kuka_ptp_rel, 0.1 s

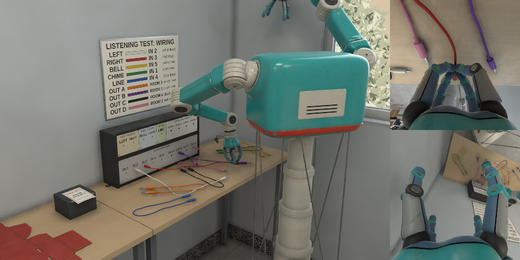R joints 136 27 -87 29 124 -115 -62, 480 -90 1487, 14 10 -98, -17 98 7, 126, tips 0 -73 123, 72 0 123, 0 72 123, -72 0 123. L joints 52 44 -87 103 67 -64 -115, 321 172 800, -13 -11 -99, 98 -14 -12, 6, tips 0 8 121, 8 0 122, 0 -11 124, -13 0 123. Torso joints 549. Base. Camera -1316 776 1485, 93 -23 -29, -24 -97 -1

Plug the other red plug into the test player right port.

L: PTP_REL {A1 0.50, A2 0.40, A3 0.31, A4 1.03, A5 0.38, A6 -0.61, A7 0.51}
L: GRIP(0.0)
L: SET_index({index_x -1.1, index_y 0.0, index_z -0.9})
L: SET_middle({middle_x 0.0, middle_y 2.1, middle_z -0.9})
L: SET_ring({ring_x 1.0, ring_y 0.0, ring_z -1.0})
